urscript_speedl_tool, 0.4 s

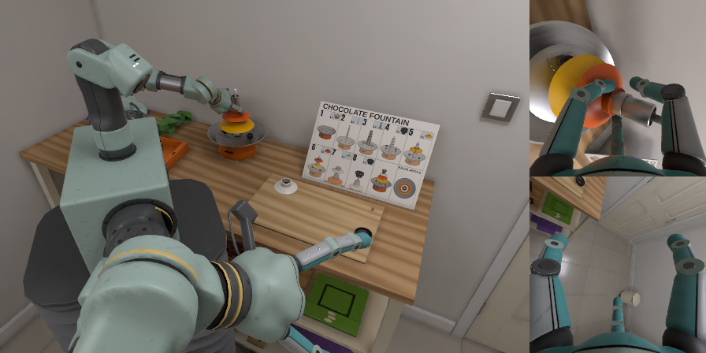R 72 373 269, 69 57 44, 70 -36 -62, 142, tips 0 -82 147, 71 41 147, -71 41 147. L -133 616 1314, 33 60 73, -9 -75 66, 45, tips 0 28 147, 13 -6 148, -41 -26 148. Camera 820, 0 59 81, 100 0 0

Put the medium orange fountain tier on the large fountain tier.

speedl(in_tool([-0.001, 0.000, -0.001, 0.00, 0.00, 0.00]), a=5) # right
rq_move(0) # right
set_thumb([0.000, 0.000, 0.000]) # right
set_index([0.000, 0.000, 0.000]) # right
set_middle([0.000, 0.000, 0.000]) # right
speedl(in_tool([0.000, 0.000, 0.000, 0.00, 0.00, 0.00]), a=5) # left
rq_move(162) # left
set_thumb([0.000, 0.000, 0.000]) # left
set_index([0.019, 0.005, 0.005]) # left
set_middle([-0.050, -0.020, 0.003]) # left
